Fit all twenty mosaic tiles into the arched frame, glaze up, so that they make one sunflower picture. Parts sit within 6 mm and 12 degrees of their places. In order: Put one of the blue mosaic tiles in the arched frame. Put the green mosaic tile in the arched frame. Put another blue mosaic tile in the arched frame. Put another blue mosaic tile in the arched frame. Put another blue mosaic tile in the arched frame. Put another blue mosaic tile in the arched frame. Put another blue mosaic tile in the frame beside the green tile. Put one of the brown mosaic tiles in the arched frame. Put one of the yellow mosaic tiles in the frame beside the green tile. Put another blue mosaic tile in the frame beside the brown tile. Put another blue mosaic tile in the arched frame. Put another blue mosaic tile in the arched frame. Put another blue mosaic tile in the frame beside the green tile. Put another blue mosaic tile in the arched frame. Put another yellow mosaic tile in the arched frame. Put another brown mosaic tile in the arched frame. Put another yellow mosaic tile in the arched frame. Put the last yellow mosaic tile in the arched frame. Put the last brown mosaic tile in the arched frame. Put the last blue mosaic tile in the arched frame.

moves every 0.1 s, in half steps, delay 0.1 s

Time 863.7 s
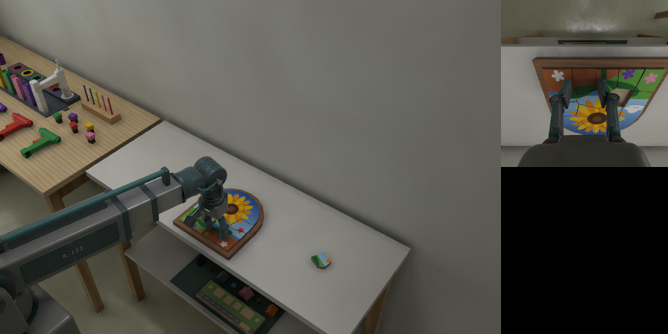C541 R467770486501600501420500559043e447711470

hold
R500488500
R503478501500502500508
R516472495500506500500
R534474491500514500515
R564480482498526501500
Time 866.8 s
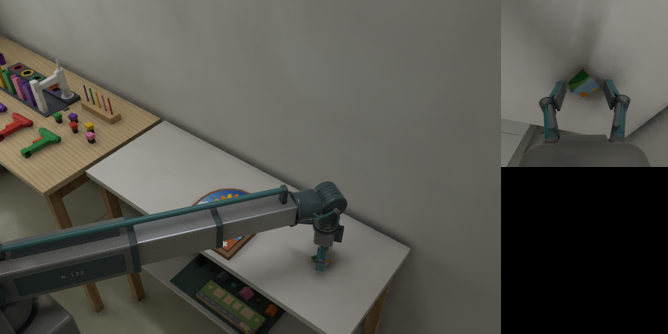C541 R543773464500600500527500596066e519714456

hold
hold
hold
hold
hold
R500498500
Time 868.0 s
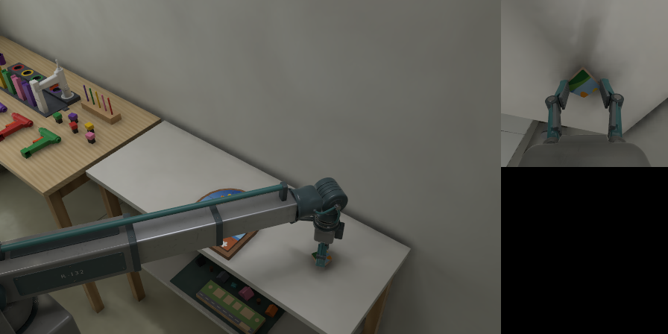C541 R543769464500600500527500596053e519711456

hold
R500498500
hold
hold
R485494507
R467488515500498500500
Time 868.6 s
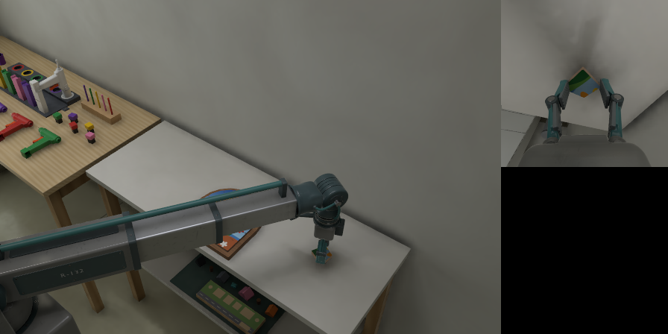C541 R542766464500600500527500596053e519708456

R438484528500496500500
R412482539500494500500
R386486551500490500500
R366488560500488500500
R353494566500486500500
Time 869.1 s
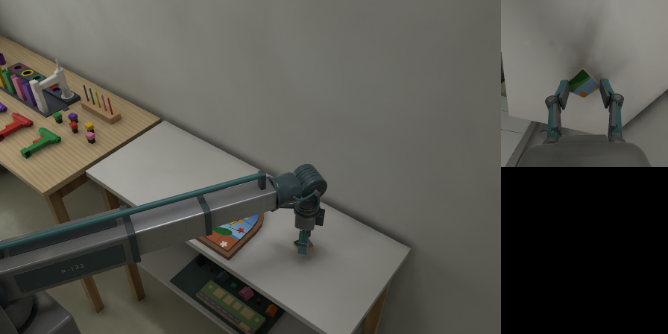C541 R527763472500600500523500597053e507706460

R348496569501484502500
R348498569501482502500
R349500568501480502500
R349500568500480500500
R348502569500482500500
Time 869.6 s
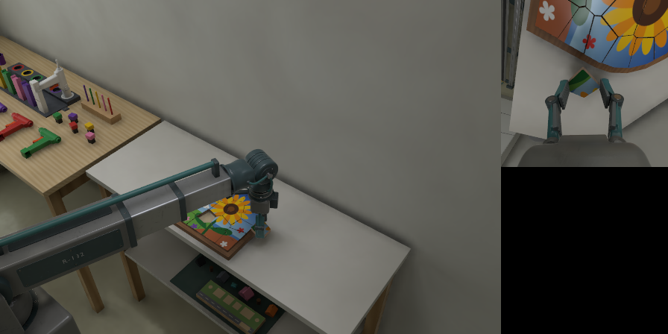C541 R497763486500600500511500599053e479705471

R348502569501484502500
R352506569501486502500
R368510559501490502500
R388516551501492502500
R418518538501494502500
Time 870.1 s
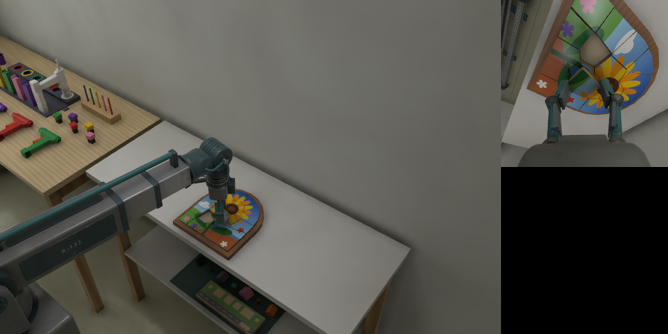C541 R468764500501600500501500600053e451706482

R446518526
R471512513
R487508506
hold
hold
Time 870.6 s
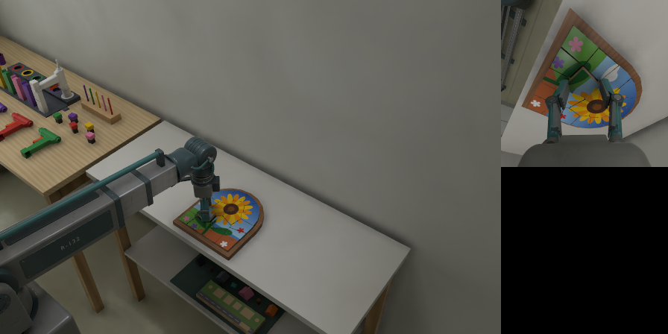C541 R458767504500600500499500600053e441708486

hold
R500502500
R502504499
R500508500
R500510500497498499500
R500514500
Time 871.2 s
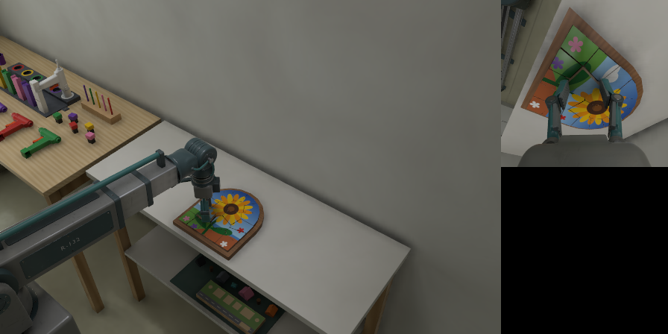C541 R459768504500600500499500600053e441709486

R500514500
R500510500500500500500
R500504500500500500510
R500502500502500499505
hold
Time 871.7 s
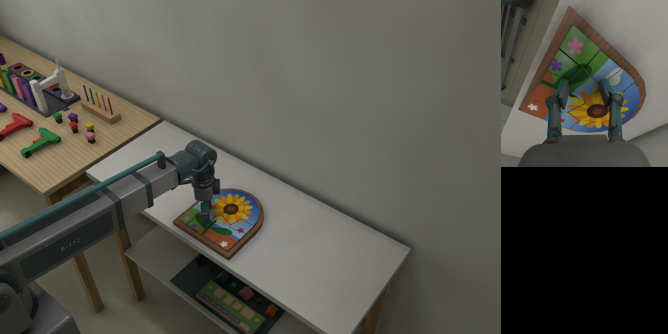C541 R458770504500600499498501600053e441711487

hold
hold
hold
R500488500
R500472500500500500538
R500446500
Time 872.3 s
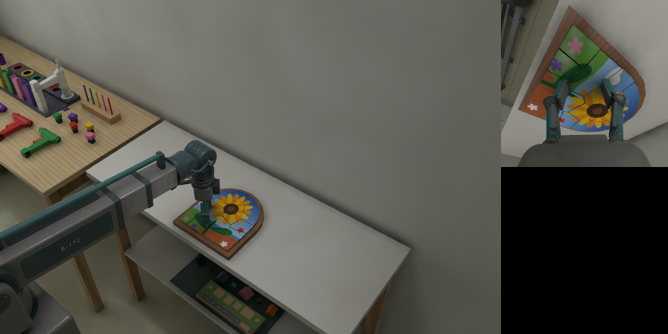C541 R459769504500600500498500600058e441711486

R500420500
R500394500
R500374500
R499366498
R499370498
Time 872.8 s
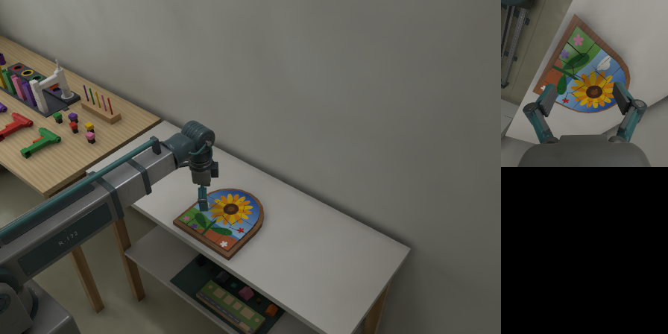C541 R459750504501600500498500600096e441697486

R499390498
R500416500
R500450500
hold
R500492500
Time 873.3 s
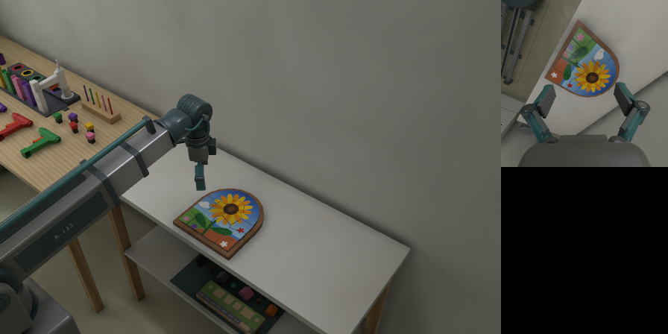C541 R458732504500600500498500600096e441679486

hold
hold
hold
hold
hold
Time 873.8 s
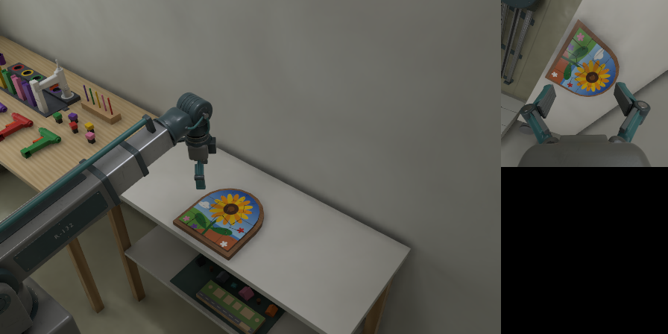C541 R458731504500600500498500600096e441679486

hold
hold
hold
hold
hold
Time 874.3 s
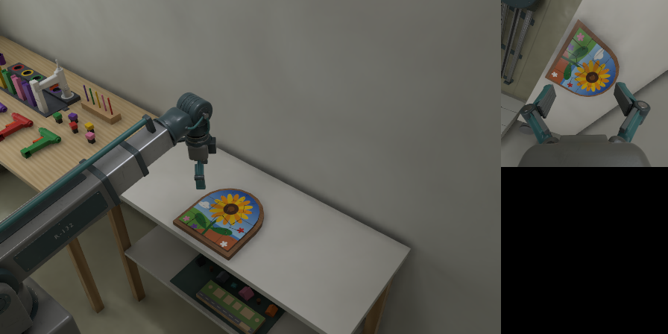C541 R458731504500600500498500600096e441679486

done
